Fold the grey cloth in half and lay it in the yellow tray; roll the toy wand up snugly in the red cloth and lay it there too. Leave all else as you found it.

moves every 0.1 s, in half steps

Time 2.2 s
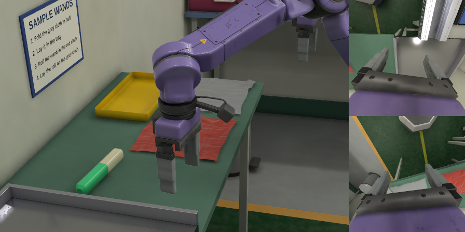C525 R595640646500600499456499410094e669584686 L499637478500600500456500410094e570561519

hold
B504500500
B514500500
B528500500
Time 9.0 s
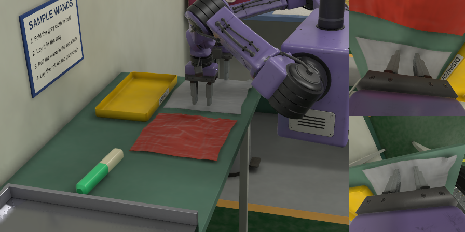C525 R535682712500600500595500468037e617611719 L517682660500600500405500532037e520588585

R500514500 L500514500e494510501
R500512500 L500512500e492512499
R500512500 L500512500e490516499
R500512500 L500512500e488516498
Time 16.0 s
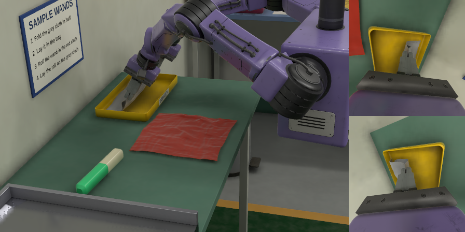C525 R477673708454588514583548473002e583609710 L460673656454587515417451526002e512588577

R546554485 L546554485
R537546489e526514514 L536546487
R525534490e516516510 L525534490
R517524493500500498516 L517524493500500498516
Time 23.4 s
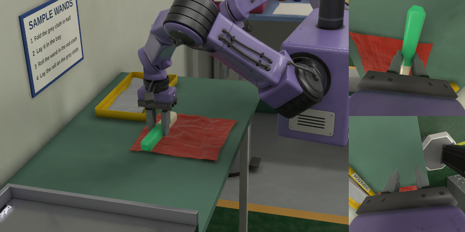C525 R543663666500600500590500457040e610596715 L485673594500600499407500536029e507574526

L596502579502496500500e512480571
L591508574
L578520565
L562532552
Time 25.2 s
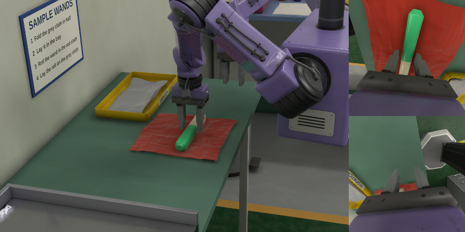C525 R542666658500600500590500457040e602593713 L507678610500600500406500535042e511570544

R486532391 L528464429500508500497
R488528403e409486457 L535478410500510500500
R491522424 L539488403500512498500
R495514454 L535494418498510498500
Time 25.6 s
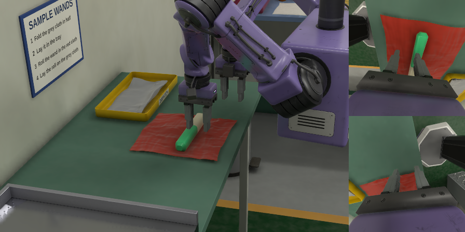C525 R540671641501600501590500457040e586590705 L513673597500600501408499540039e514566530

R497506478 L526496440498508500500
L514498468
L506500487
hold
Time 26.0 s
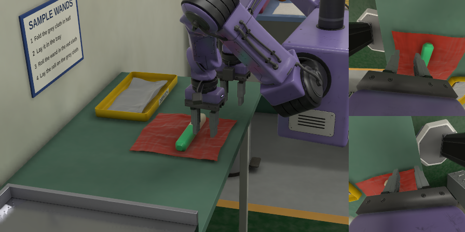C525 R539672638500600500590500457040e583590704 L516672589499600501410499543039e517565522

hold
hold
B500500501
B496500511
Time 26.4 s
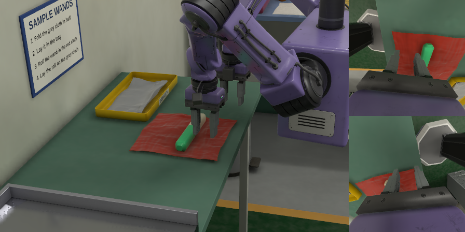C525 R539672638500600500590500457040e583590704 L516672589500600500410500543039e517565522

B491500526
R501500496 L501498496 B487500538
L503498493 B488500537
B492500523
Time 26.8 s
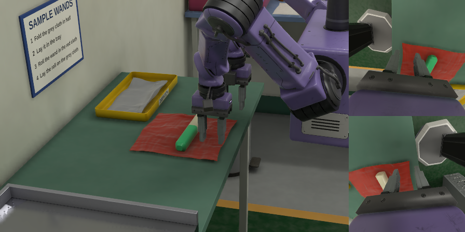C525 R539672630500600500594500465040e576590699 L520672579500600500406499535039e526565513

hold
R497502507 L497502507
hold
hold
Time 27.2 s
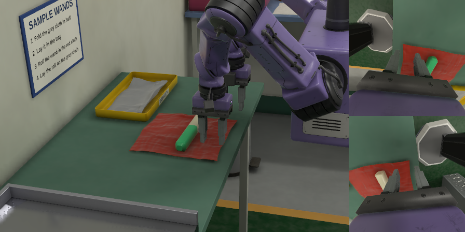C525 R538672629500600500594500466040e576590699 L520672578500600500406500533039e528565512

L502498498
hold
hold
hold
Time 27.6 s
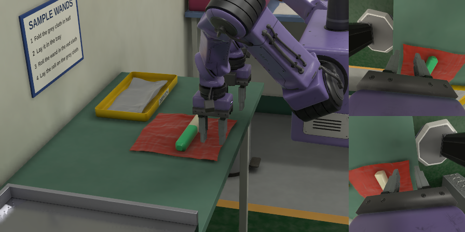C525 R539672629500600500594500466040e576590699 L521672578500600500406500534039e528565512

hold
hold
R500510500500500500490 L502510500500500500491
R500522500 L502522502
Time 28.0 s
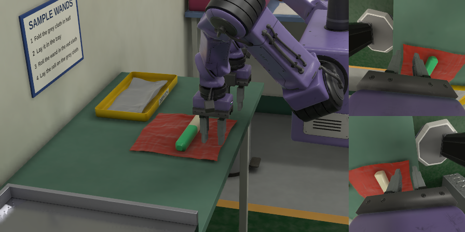C525 R539673629500600500594500466030e576590699 L521673578500600500406499534030e528565512

R500540502500498500500 L503540504
R500550500 L503550506500498498500
R500554500 L503554504
R500548500500498500500e482528501 L502548502500498500500
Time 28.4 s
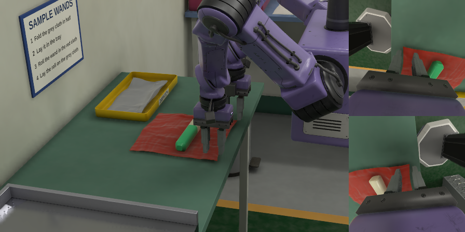C525 R539681629500600500594500467030e573593698 L521681578500600500406500533030e524567518

R500534500 L502536500
R500522500 L502522500
R500514500 L500514500
R500510500 L500510500
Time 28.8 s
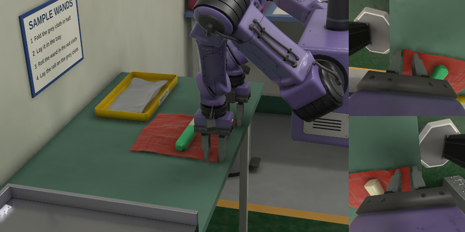C525 R539685629500600500595500468030e571596698 L521685578500600500405500533030e522568522

R496506501 L496506501
R490504503500500500490 L492504503500500500490e493510495
R486504504500500500500 L486504504e491512495
R485504506500500500485 L484504504500500498490
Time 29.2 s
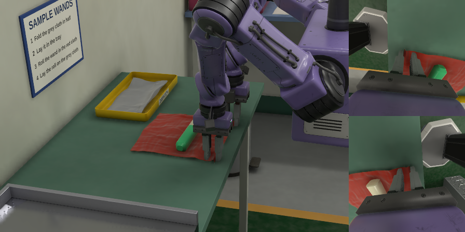C525 R537686629500600500595500468009e571596698 L520686579499600500405499533010e521569522

R485504506 L484504504
R487504506500500500495 L486504504500500498495
R485504506 L484504504500500500495
R485504506 L484504504
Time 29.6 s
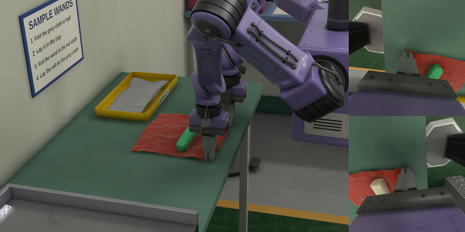C525 R535686630499600500595501468002e570597698 L518686580500600500405500533002e520570522

R486504504 L484504504
R490502503 L488502504
R492490503 L492490503
R496478503 L496478501
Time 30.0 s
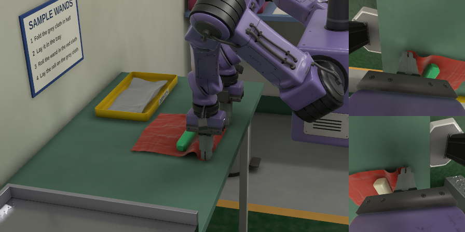C525 R533685631500600500595500468002e570597698 L516685580500600500405500533002e520570522

R498476500 L498476500
hold
hold
hold
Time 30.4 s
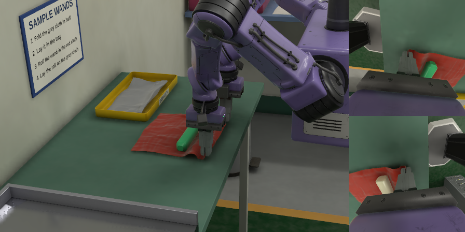C525 R534682631500600500595501468002e571595698 L516682580500600500405500533002e521569520

hold
hold
R494490503 L492488503
R485476506e507498503 L482476505
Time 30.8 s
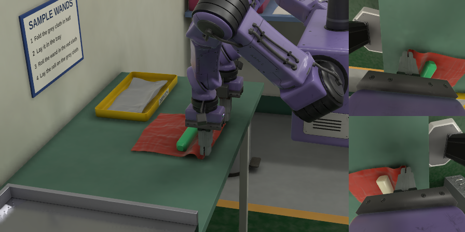C525 R533682631500600500595501468002e571595698 L515681580500600500405500533002e521569520

R466460515500502500500e508492503 L463458511500502500500
R450450519e506490499 L448450516
R433454526e497494494 L430452522
R421466530 L419466528
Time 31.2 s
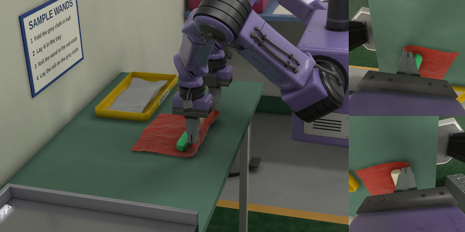C525 R524674634500600500594500467002e572593698 L506673583500600500406500533002e522569517

R417490530 L415490528
R423512529 L421514528
R443532522 L440536521
R464542513 L462546514e469534525
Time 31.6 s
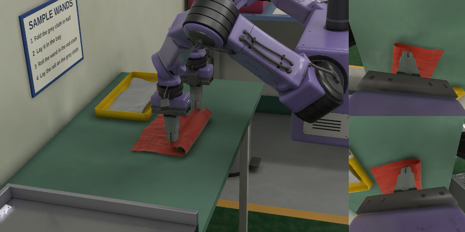C525 R511676639500600500594500467002e569596696 L493676588501600500406501533002e517574521

R483540507 L480542505
R492530503 L494532501
R496516503 L496518501
R494508503500500500509 L494508501500500500508
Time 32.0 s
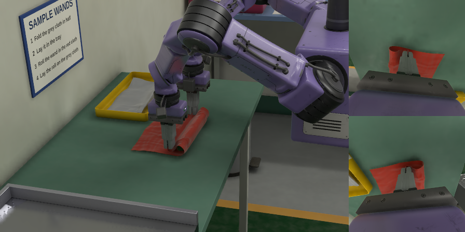C525 R509680640500600500594500467003e566598695 L491681589500600500406500533002e514578524

R492504503e496510501 L490504503
R488504504500502500510 L488502504500500500519
R488502504 L488502504
R488500504500500500505 L488500504500500502505
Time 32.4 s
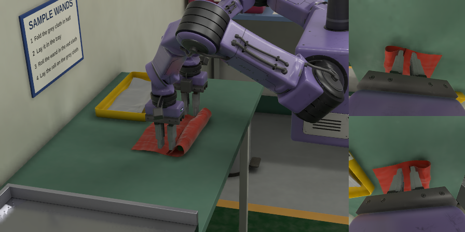C525 R508681640500600500594500466021e566600695 L490681589500600500406500534021e513578524

R492494503 L490494503
R492488503 L492488503500500500500
R490476503 L492476503
R486468504 L489468506
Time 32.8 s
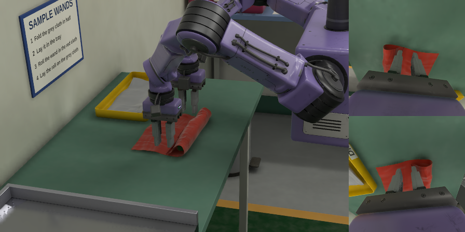C525 R506678641500600500594500467026e566599695 L488679590500600500406500534026e513578524

R465468511 L467466513
R442476520500500500514e481506482 L444474520500500500514
R417488530e470520476 L421486528
R406498534500498500500e461528467 L408496532500498500500
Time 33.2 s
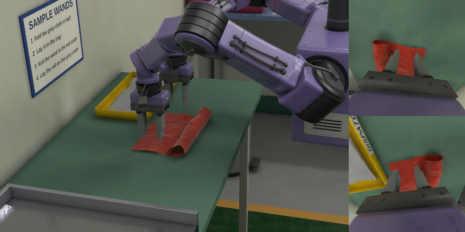C525 R495674645500600500594500467040e563599692 L478674593500600500406500533040e512580527

R410500531e463526465 L414500531
R427502525 L429500524
R456500514 L458500516
R479500507
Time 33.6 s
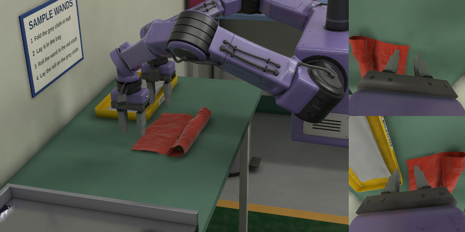C525 R484675649500600500595499468040e557603686 L466675597501600500406501533040e509586533

L496500503
L500498500
hold
R500500500500500500490 L500500500500500500490
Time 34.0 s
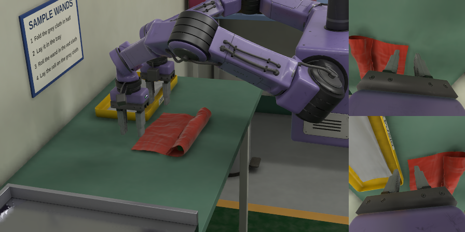C525 R483675649500600500595500468040e557603686 L466675598500600500405500533039e509586533

R504508499 L502508500
R508516499 L502518502
R514532498 L505532503
R518540499 L507542503
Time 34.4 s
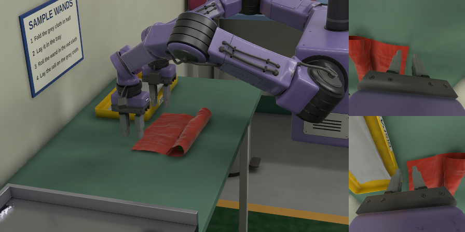C525 R484677649500600500595500468030e557604686 L466677598500600500405500533030e508587534

R516544500 L507544503
R512540500 L504538501
R506528499 L502528502
R502518500 L500518500
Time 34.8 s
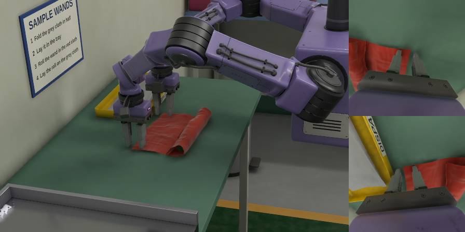C525 R487684649500600500595500468030e557606687 L467685598500600500406500533030e507589536

R500512500e498514502 L500512500
R502510500 L502508500
R506506499 L504506497
R510504497500500500490 L510504497500500500490
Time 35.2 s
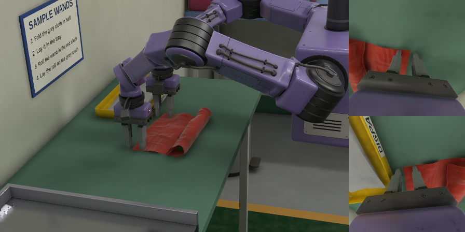C525 R487686649500600500595500468030e557608688 L467686598500600500406500533030e507590536

R512504496 L512504496
R512504496500500500482 L512504496500500500490e501498490
R514504496 L513504494e500498488
R514504496500500500495 L513504494500500500495
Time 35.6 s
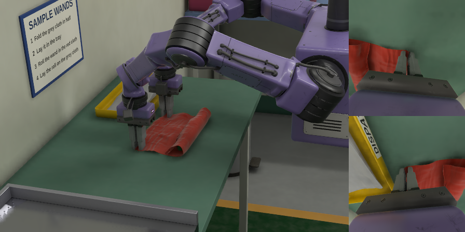C525 R489686648500600500595500467002e558607689 L470686597500600500406500533002e507589535

R515504494500500500495 L513504494500500500495
R514504496 L514504496
R512504496 L512504496
R510502497 L510502497
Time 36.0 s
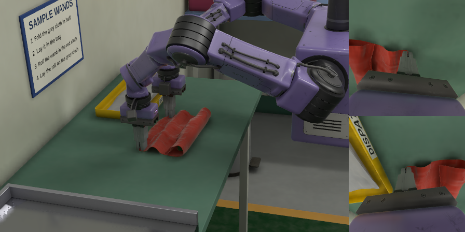C525 R491686647499600500595500467002e559606690 L472686597500600500406500533002e507588534

R506490497 L506490497
R504478499 L504478497
R502476500 L502476498
L502484500
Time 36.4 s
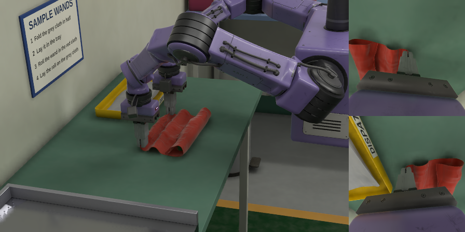C525 R492683647500600500595500467002e560605690 L473683596500600500406500533002e508586533

hold
hold
hold
R506488499 L508488497
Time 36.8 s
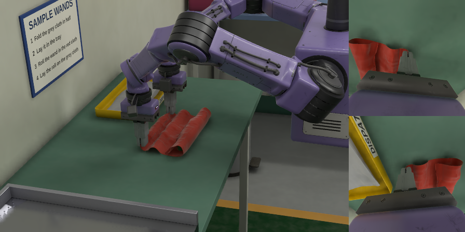C525 R492682647500600500595500467002e560604690 L473682596500600500406500533002e508586533

R516476496 L517474493
R531454491 L533450487
R546440485e529464518 L546436481500502500500
R560434479500502500500e535460521 L561430475
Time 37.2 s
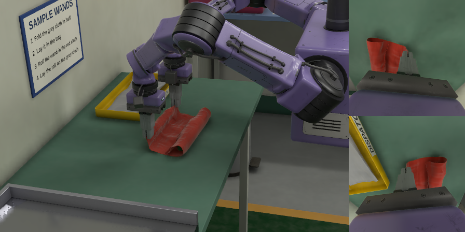C525 R496676645500600500595500467002e563600692 L477675595500600500406500533002e512580529

R571440476e540460523 L575436471e539450448
R583456472e539462521 L588452467e541456448
R589474471e539470521 L594470464e540462452
R591498471e533480517 L596498464e535470461
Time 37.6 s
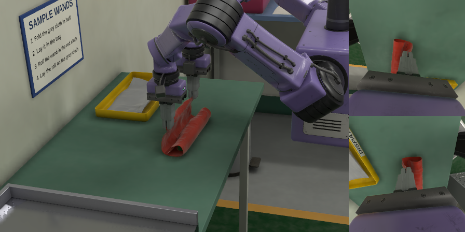C525 R512667640499600500594501467002e570593696 L493666589499600501406499534002e519572520

R585518472e525492517 L592522466e524480472
R573540475e512504512 L581546470
R558552480e501514508 L565558476
R538560486e492520503 L542564484
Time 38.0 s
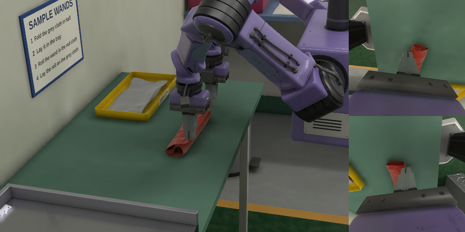C525 R524674636499600500594501467002e573593699 L507673584500600500406499533002e522569517

R521558493e488524502 L525560490
R510546499 L509548495
R504534499 L504534497
R504518499 L504518497
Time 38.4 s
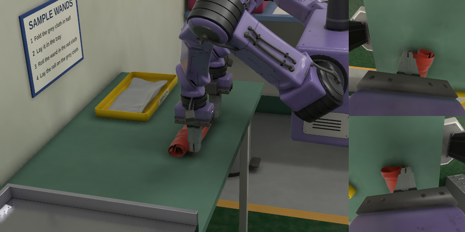C525 R526681635500600500594500467002e572596699 L509681583500600500406500533002e519571520

R506508499500500500509 L506508497500500500508
R510502499 L510504497
R512502496500500500511 L512502496500500500511
R512502496 L512502496
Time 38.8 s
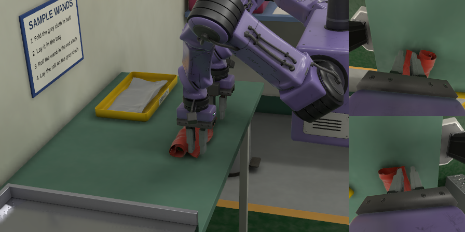C525 R528682635500600500594500466021e572597699 L511682583500600500406500533021e519571520

R511500494502500500505 L512500496500500500505
R510494497 L510496497
R508488497 L507488495
R506476497 L503474492
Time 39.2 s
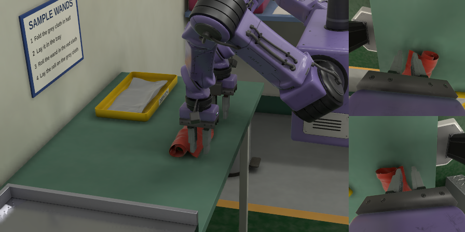C525 R529681634500600501594500466026e572595699 L512681582500600500406500533026e520570520

R502464498 L498462484
R493452491e505482495 L488448473
R479450479 L478438459
R453460456 L461432443
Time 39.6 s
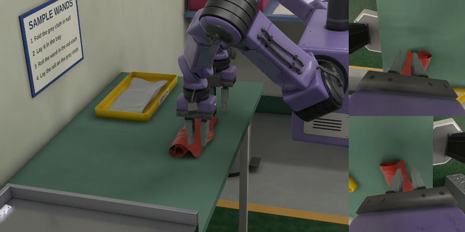C525 R527673632500600501594500466026e573592698 L510672577500600501406500533026e525568511

R432474437500500500528 L449434427498500500524e539512403
R418486423 L440436418
R416490419e430508419 L435440414
R423492428 L443446425
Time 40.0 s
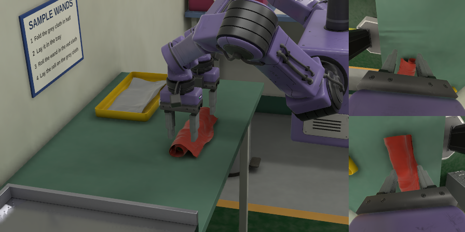C525 R513670619500600501594500467054e562591685 L499661563500600500406500533050e532571495

R439494440 L455456438e524526442
R460496463 L472472462e511522464
Le503514481
hold
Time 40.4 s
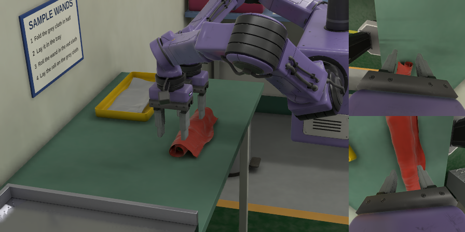C525 R507670613500600501594500466054e556592677 L495656556500600500406500533050e535575487

L500498500
hold
hold
R498508498
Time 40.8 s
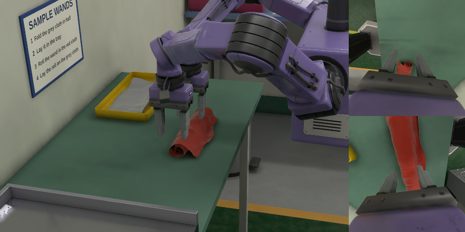C525 R507670613500600501594500467054e556592677 L495656556500600500406500533050e535575487

R497518496
R495532495
R495540493
R495544495
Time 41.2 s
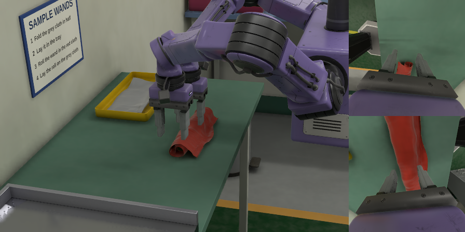C525 R506675612500600501594500467054e554594676 L495656556500600500406500533050e535575487

R497544496
R500540498e490526501
R502536500
R500528500
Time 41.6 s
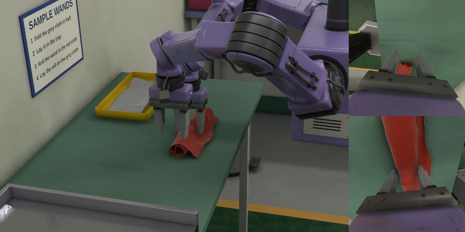C525 R506682612500600500594500466054e552598675 L495656556500600500406500533050e535575487

R500520500
R500512500
L500500500
hold
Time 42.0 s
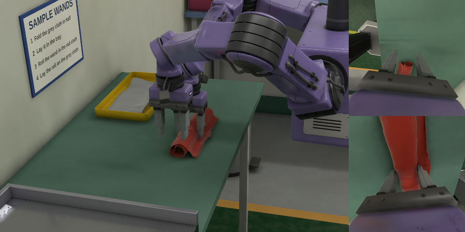C525 R506684612500600501594500466054e552600675 L495656556500600500406500533050e535575487

R500500500500500500475
R500498500
hold
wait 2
R500500500498500500496
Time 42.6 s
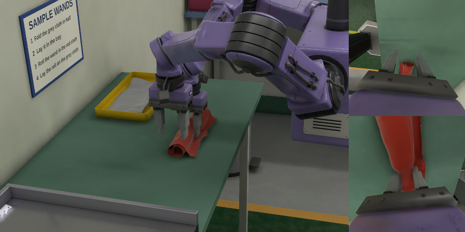C525 R506684612500600501594500467033e552600675 L495656556500600500406500533050e534575487

hold
hold
hold
R498484502
